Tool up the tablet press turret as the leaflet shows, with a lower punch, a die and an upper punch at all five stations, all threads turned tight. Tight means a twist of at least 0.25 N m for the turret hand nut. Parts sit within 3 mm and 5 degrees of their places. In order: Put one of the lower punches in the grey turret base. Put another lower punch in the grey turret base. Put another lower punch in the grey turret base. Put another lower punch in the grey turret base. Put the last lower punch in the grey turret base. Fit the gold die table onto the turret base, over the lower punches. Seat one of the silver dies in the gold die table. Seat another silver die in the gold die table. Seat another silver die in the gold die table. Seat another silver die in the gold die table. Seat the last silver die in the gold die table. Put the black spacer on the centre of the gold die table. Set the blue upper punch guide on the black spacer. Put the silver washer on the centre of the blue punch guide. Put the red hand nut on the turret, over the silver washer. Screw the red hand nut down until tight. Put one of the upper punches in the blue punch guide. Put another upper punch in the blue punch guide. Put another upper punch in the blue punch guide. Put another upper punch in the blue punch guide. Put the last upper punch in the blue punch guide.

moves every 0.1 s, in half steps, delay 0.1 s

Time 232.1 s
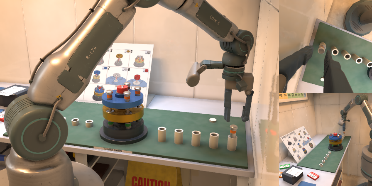C519 R573610491500600500402500521037e498501451

R497512499
R497526499
R497534499
R497532499502502499500
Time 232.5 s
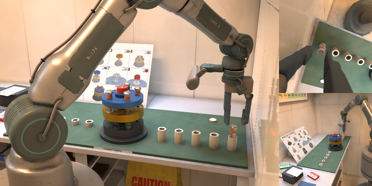C519 R572615491500600499402500521037e499503452

R497524499
R497514499502500499493
R499506498
R503502498500500500478
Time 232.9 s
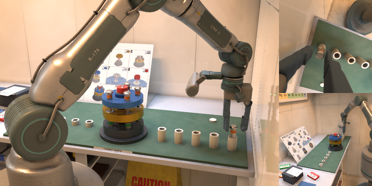C519 R572619491500600500402500521036e500504452

R503498498
hold
hold
hold
hold
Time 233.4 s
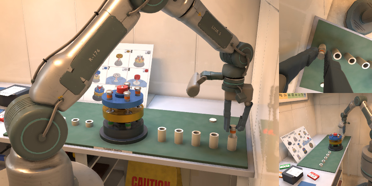C519 R573619491499600500402499522024e501505452

R500484500
R500458500
R499424498
R497396499501496497500
R493384500499492498500
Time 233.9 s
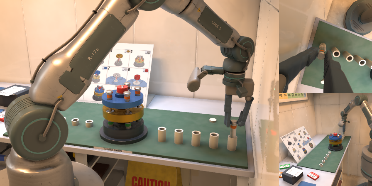C519 R573610490500600500402500522024e497500450

R483380504500484500500
R474382508498478501500
R460386512500476500500
R445396518498476501500
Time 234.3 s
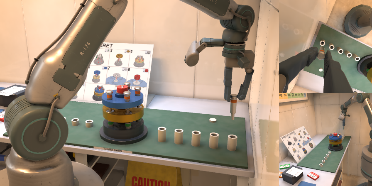C519 R570587492500600500400500510024e488493447

R429406523498476501500
R415420528498476501500
R405434530501478502500
R397446533501478502500
